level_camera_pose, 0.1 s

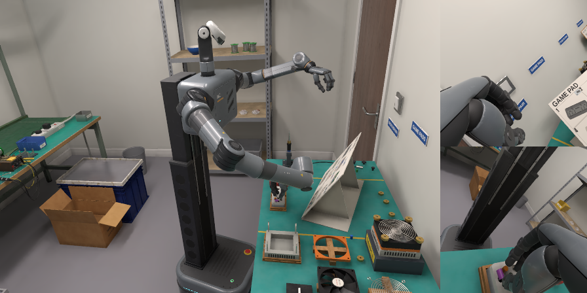R 197 827 1179, -5 100 6, -58 -8 81, 13, tips 17 32 123, 25 61 125, 6 62 124, -13 42 59. L 509 484 1596, 24 90 -36, -65 42 63, 12, tips 17 -32 123, 25 -61 125, 6 -61 124, -13 -40 67. Base. Camera 910, -3 44 90, 100 8 0
R549707545495600506442492581013t500500500i500500500m500500500r500500500 L627621649524590464435542563012t500500500i500500500m500500500r500500500 B500500500

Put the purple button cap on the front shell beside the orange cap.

R549703546495600506442492581012i500501499m500499500r500498506 L627621649524590464435542563013t500499500m500499500
